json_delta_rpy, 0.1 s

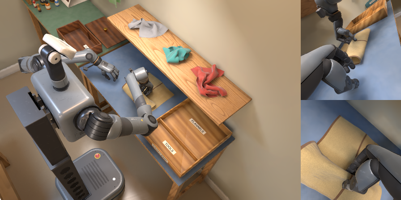R 528 53 886, -37 2 -93, 93 0 -37, 13, tips 16 21 124, 24 50 125, 6 52 126, -14 61 120. L 429 254 902, 15 -22 -96, -55 79 -27, 26, tips 17 -25 123, 25 -68 125, 6 -68 125, -14 -68 121. Base. Camera -111 -728 2259, 39 42 -82, 78 -62 5

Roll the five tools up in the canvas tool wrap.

{"right": {"grip": 0.00}}
